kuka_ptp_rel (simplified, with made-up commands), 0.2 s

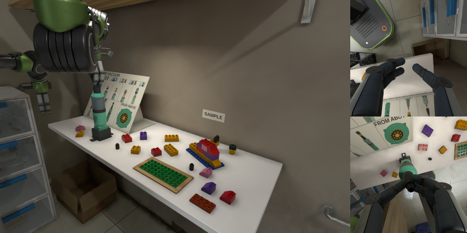R joints -27 -4 118 18 -83 152, 407 -20 256, -5 -6 -100, -52 -85 8, 11, tips 0 -13 143, 12 15 145, -12 14 145. L joints 0 -16 102 -34 -62 -120, 398 276 102, 0 0 -100, 63 77 0, 15, tips 0 17 146, 12 -16 147, -12 -16 147. Torso joints 756. Base. Camera -255 -548 380, 91 24 -32, 27 -96 3

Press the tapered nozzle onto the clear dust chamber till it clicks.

R: PTP_REL {A1 0.00, A2 -0.25, A3 -0.41, A4 0.04, A5 0.64, A6 -0.22}
R: GRIP(0.0)
R: SET_thumb({thumb_x 0.0, thumb_y 1.4, thumb_z -1.4})
R: SET_index({index_x 0.0, index_y 0.6, index_z 1.1})
R: SET_middle({middle_x 0.0, middle_y 1.0, middle_z 0.7})
L: GRIP(15.7)
